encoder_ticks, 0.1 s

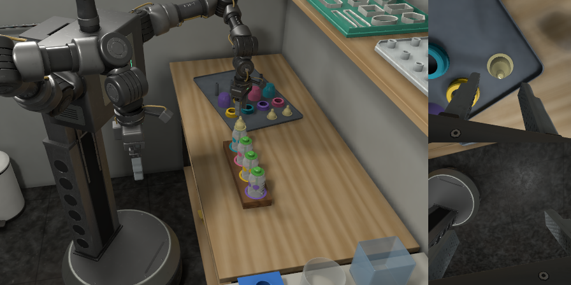R joints 155 48 -135 126 -74 37 -55, 393 -361 1180, 0 1 -100, 53 -85 0, 110. L joints 102 55 -126 113 -63 -4 -43, 441 398 881, 0 0 -100, -14 -99 0, 50. Torso joints 760. Base. Camera 854 -1061 1855, -27 75 -61, 94 35 1
3812,2590,513,3481,1207,2465,1418,110,3204,2673,611,3331,1335,2005,1558,50,760,0,0,2048

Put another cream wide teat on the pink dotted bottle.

3808,2590,513,3483,1209,2462,1420,110,3147,2670,637,3305,1346,1980,1534,50,762,0,0,2048
